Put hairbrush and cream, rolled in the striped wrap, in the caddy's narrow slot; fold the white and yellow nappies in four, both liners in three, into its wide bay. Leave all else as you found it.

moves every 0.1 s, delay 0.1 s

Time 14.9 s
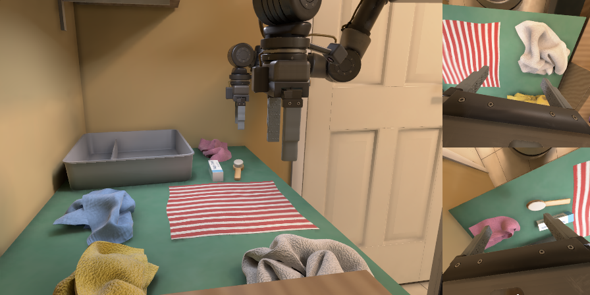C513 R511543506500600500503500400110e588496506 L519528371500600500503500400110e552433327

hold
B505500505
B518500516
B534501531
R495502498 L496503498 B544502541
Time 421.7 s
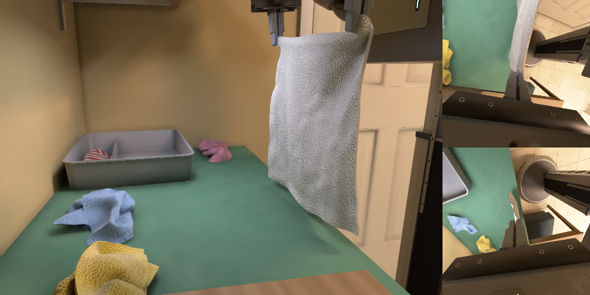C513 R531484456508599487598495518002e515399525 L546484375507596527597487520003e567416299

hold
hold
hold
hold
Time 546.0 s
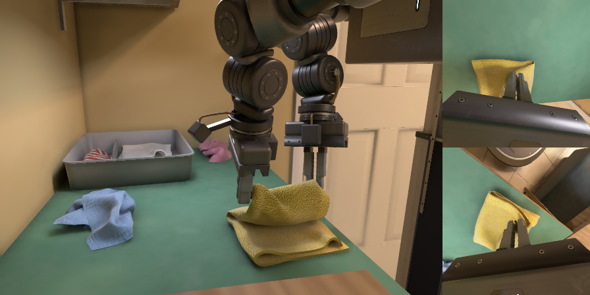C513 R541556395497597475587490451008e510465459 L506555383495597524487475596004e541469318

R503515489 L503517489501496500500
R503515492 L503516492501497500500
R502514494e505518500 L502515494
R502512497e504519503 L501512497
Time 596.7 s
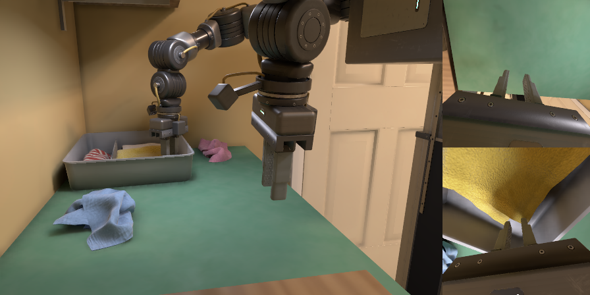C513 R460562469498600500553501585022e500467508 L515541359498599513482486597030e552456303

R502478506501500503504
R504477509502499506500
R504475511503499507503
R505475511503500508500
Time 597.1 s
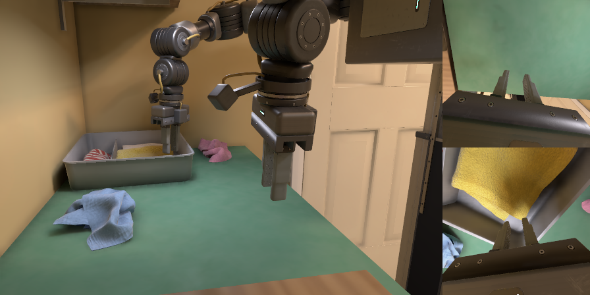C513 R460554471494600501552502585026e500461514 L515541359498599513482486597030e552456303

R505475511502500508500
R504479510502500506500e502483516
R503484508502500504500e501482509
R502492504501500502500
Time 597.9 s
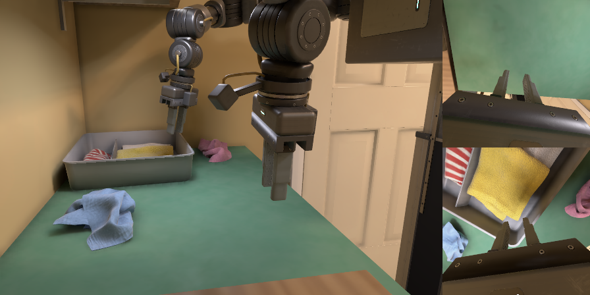C513 R462542476482598505552505586029e500452523 L515541359498599513482486597030e552456303

R500504497500502498504
R499509493499504495510
R499516487499506492500
R498521483498507489515
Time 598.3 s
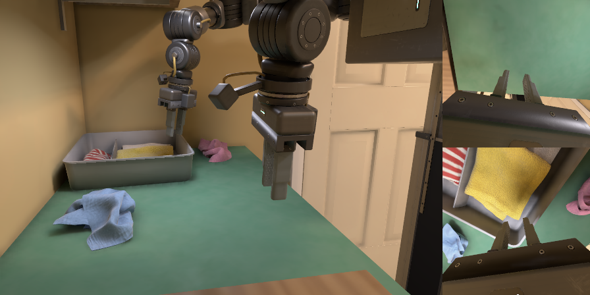C513 R462545475486599505555504584037e500453521 L515541359498599513482486597030e552456303

R498523482498508488500e497514464
R498523484498508489500e498511463
R498521487499506493500
R499521491501505497500
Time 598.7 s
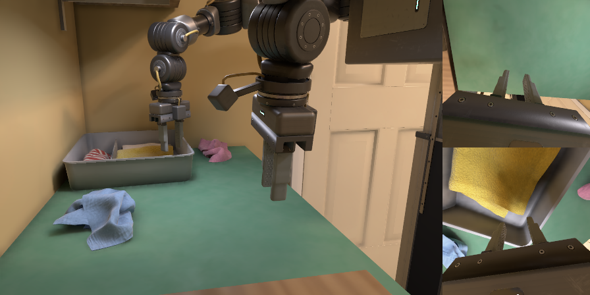C513 R461554468502600503563497578044e499459508 L515541359498599513482486597030e552456303

R499522494502504499500
R500522495502503499500
R499519497501502499500
R500516498
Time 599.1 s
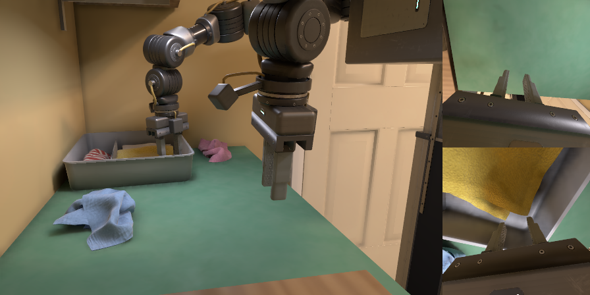C513 R461562466504600505567493574044e499465498 L515541359498599513482486597030e552456303

R500513499500501500500
R500512500
R500511501
R500511500
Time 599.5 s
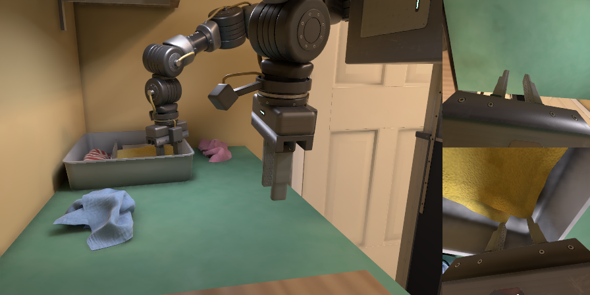C513 R461567466505600505567493574044e500469495 L515541359498599513482486597030e552456303

R500509500
R500506500
R500503500
hold
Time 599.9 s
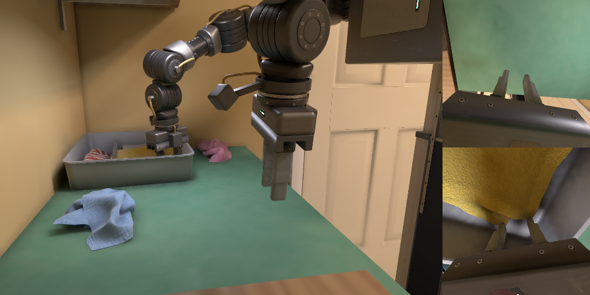C513 R461570466505600505567493574044e501472493 L515541359498599513482486597030e552456303

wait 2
R500501500
R500502501
R500503501
R501503500500500500497
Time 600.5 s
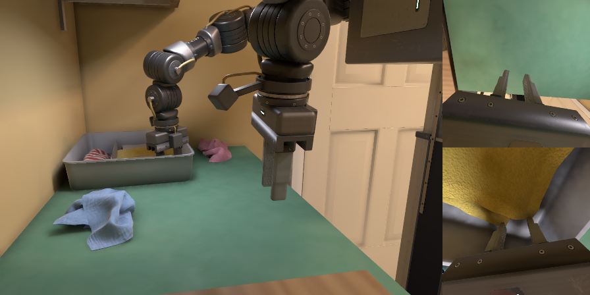C513 R461571466505600505567493574044e501472493 L515541359498599513482486597030e552456303

hold
R502502500500500500491
R503502501
R504502501500500500495
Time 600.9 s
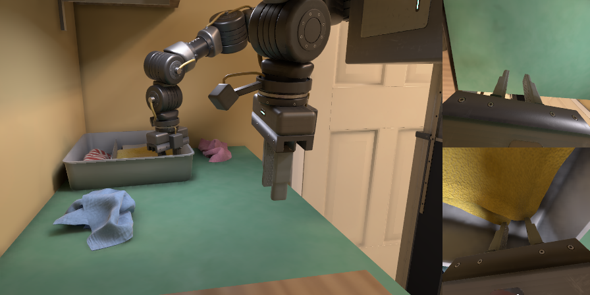C513 R461571466504600505567493574035e501472493 L515541359498599513482486597030e552456303

R504503501
R503503501500500499495
R504502501
R504502500500500499495
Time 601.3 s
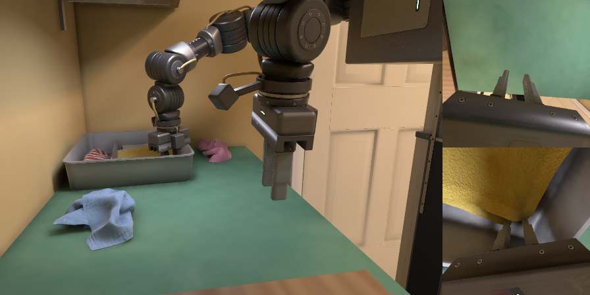C513 R462571466504600505567493574026e501472494 L515541359498599513482486597030e552456303

R504503500
R503503501500500500495
R504503501
R504502500500500500497
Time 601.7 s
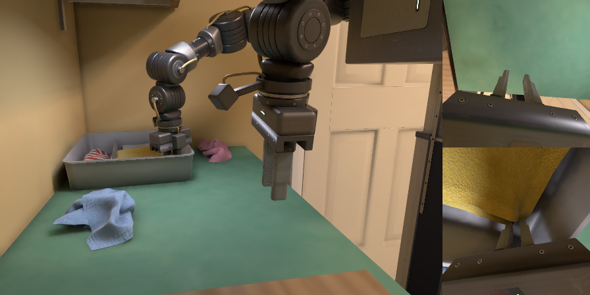C513 R463571466504600506567493574016e501472495 L515541359498599513482486597030e552456303

hold
hold
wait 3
R501498500500500500503
R501496500499500499500
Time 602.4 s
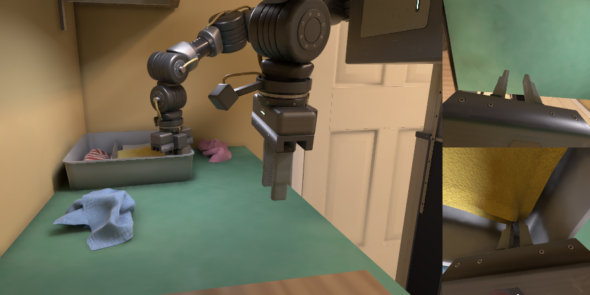C513 R464571466504600506567493574013e501472496 L515541359498599513482486597030e552456303

R501492501
R500487501
R500481501
R500478500499499501500
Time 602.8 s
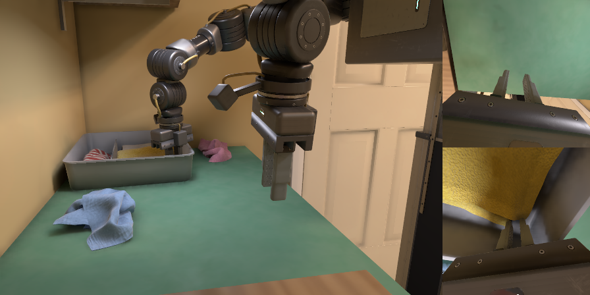C513 R464568466505600505567493574016e500470498 L515541359498599513482486597030e552456303

R500475501
R500473502498499501504
R501473504498498502500
R501473507499497504508
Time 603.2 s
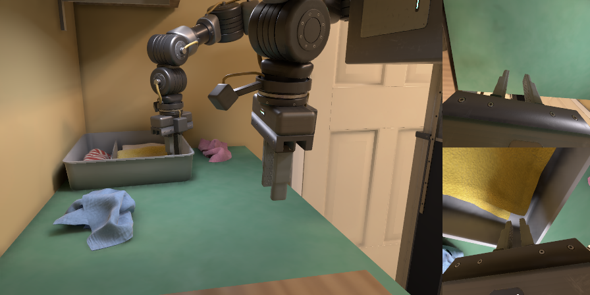C513 R464558466503600503567495575016e499462506 L515541359498599513482486597030e552456303

R504473511500495506500e498473525
R506473514501494509504e500471529
R508473517502493510500e502471530
R507474516502493510500e504477528
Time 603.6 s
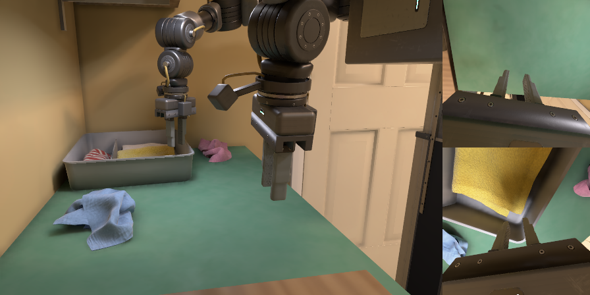C513 R465549470495600503562500578028e499454514 L515541359498599513482486597030e552456303

R505477514502494508500e504483522
R504484510501495506500e504489518
R503491505
R501496502500499501503
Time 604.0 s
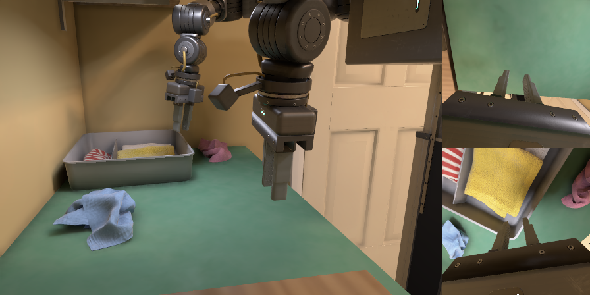C513 R467539476482598504555506584028e501446524 L515541359498599513482486597030e552457303

R500499500
hold
hold
hold
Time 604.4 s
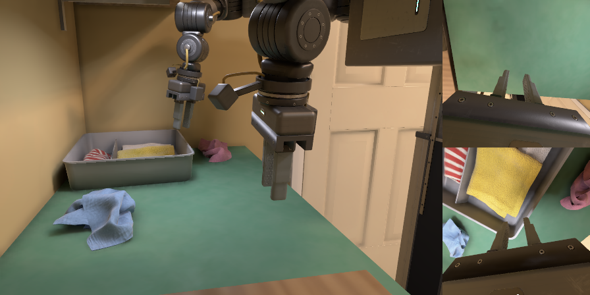C513 R467539476482598504554506584031e501446524 L515541359498599513482486597030e552457303

hold
R503501504501497499500
R506501508501493497500
R510502514502489495500
R512503517502486494503
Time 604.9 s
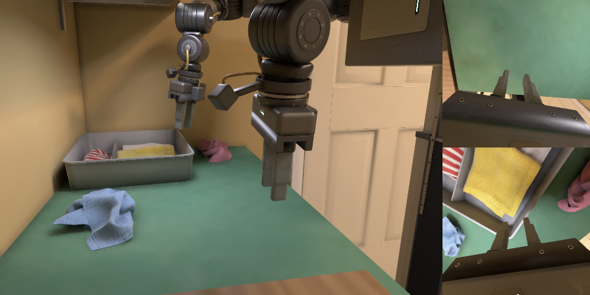C513 R469539478485599505548503588031e501446526 L515541359498599513482486597030e552457303

R514504520502484493500
R514503520502484493500
R514503520502484493500
R514504519502484492500
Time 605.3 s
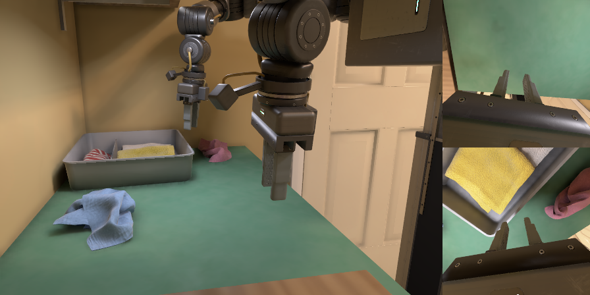C513 R474541485492600505531498595034e502446531 L515541359498599513482486597030e552457303

R514505520502483492500
R513507520502484493503
R512512520501484492500
R511519520501485492504
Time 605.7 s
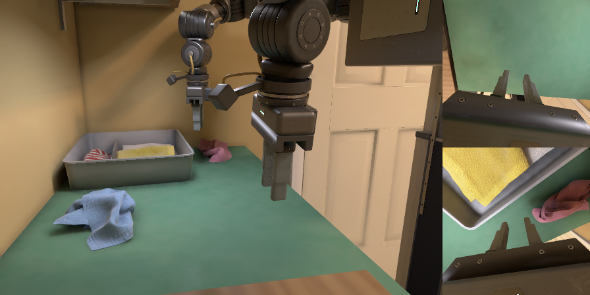C513 R479543493501600507509493599034e504446535 L515541359498599513482486597030e552457303

R510523519500485491500
R510525519500485492500
R510525519500485492500
R509525520500485492500e500512499
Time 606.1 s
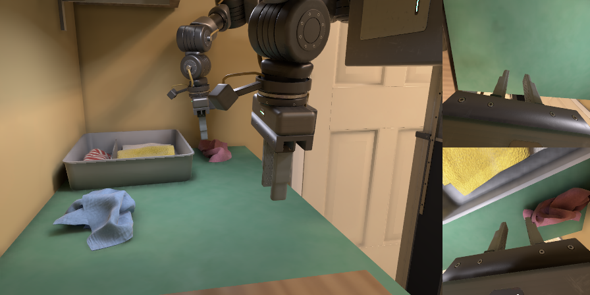C513 R483552500511599508488493599038e505450537 L515541359498599513482486597030e552457303

R508521516500488493500e499507496
R506515512500491495503e498507497
R504508506500495497500
hold
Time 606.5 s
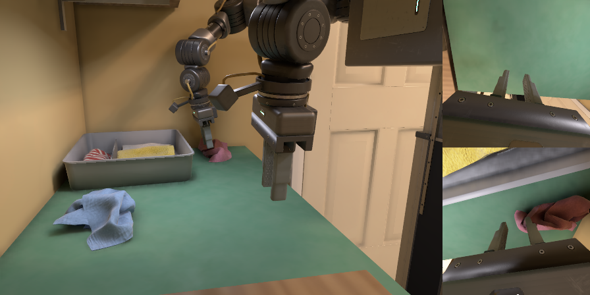C513 R486560506518598510471495596041e504454537 L515541359498599513482486597030e552457303

hold
hold
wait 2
R500504500499499501500
R500509501498498502500
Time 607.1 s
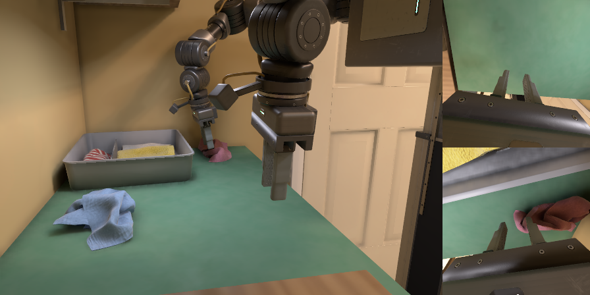C513 R486560506518598510471495596041e504455537 L515541359498599513482486597030e552457303

R501515502497497503500
R501518502496497503500
R501519502496497503500e503509505
R500517501
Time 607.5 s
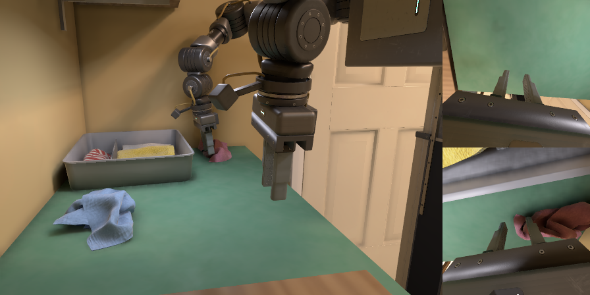C513 R486565507514599507468498595041e506457539 L515541359498599513482486597030e552457303

R500515500
R500514500
R500510500
R500508500
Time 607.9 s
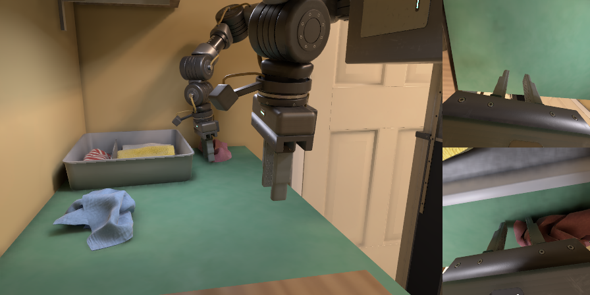C513 R486571507513599506467499594041e506461538 L515541359498599513482486597030e552456303

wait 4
R500501500
hold
R501502500
R501502500500500500494
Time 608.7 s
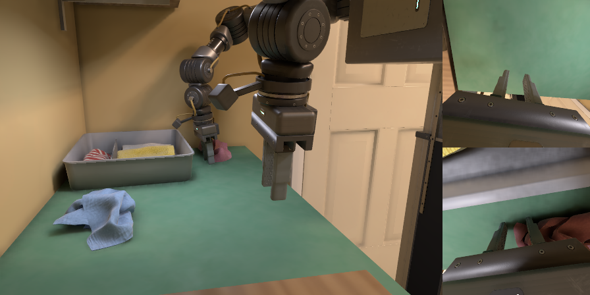C513 R486573507513599506467499594041e506462538 L515541359498599513482486597030e552456303

hold
hold
hold
R500502502500500500493
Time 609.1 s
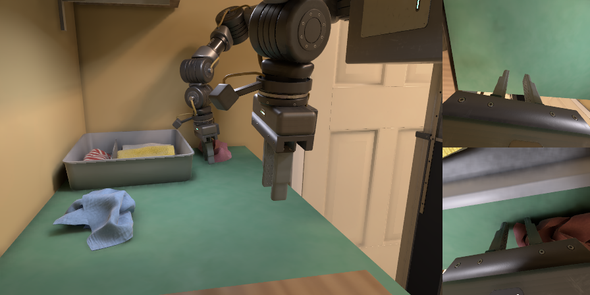C513 R486573506513599505467499594035e506462538 L515541359498599513482486597030e552456303

hold
R500502502501500500493
hold
R500502501501500500492
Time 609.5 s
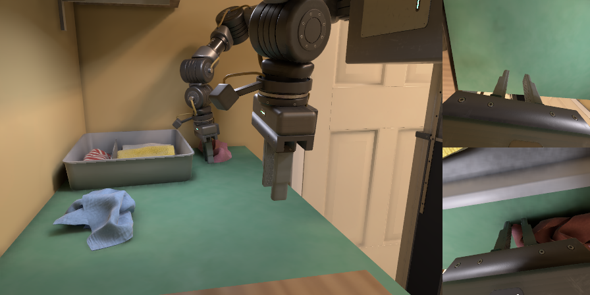C513 R486573506513599505467500594022e506462538 L515541359498599513482486597030e552456303

hold
R500502502500500500494
hold
R500503503500500500495
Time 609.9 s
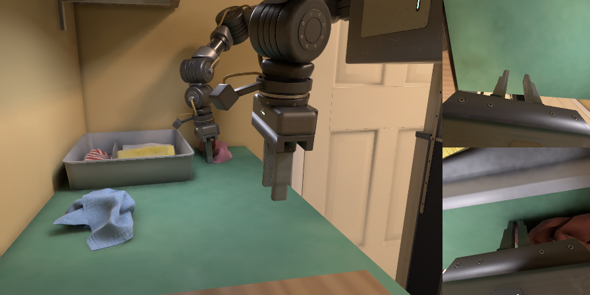C513 R486573506513599505466500594006e506462538 L515541359498599513482486597030e552456303

R500502502
R500502501501500500500
hold
hold
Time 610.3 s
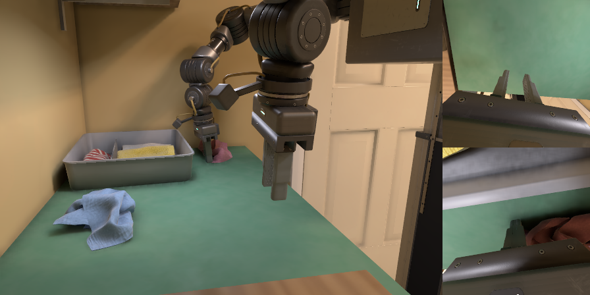C513 R486573506513599505466500594000e506462538 L515541359498599513482486597030e552456303

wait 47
R500500501
hold
hold
R500499500
hold
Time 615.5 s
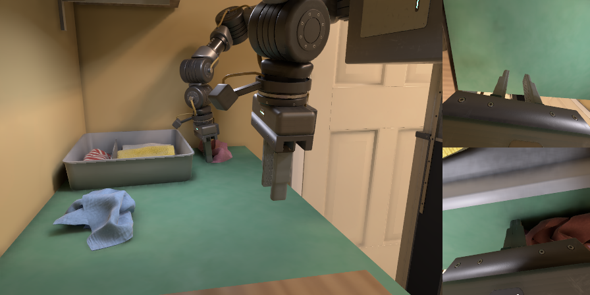C513 R486573507513599505466499594000e506462538 L515541359498599513482486597030e552456303

hold
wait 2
Re499496498
Re496489493
Re494484489
